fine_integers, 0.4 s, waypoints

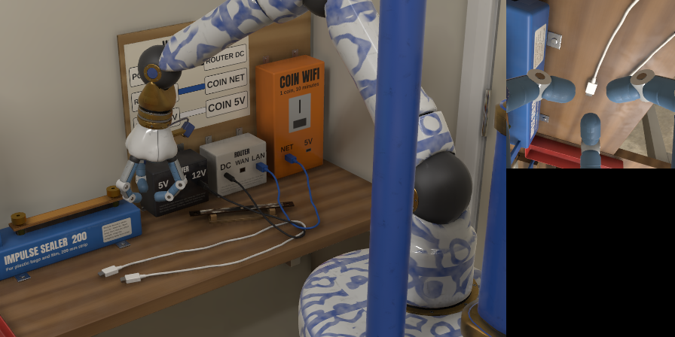R 486 309 125, 10 14 -99, -99 7 -9, 29, tips 0 -23 133, 20 11 133, -19 11 133. Base. Camera -832 681 790, 83 -37 -41, -41 -91 -2
48601,30860,12512,-20298,21705,534,2922,0,-2256,13291,1990,1135,13252,-1940,1113,13284,0,0,0

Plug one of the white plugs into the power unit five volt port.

46880,38665,8713,-23213,19809,1097,2908,0,-2216,13294,2001,1134,13245,-1898,1071,13277,6,5,1
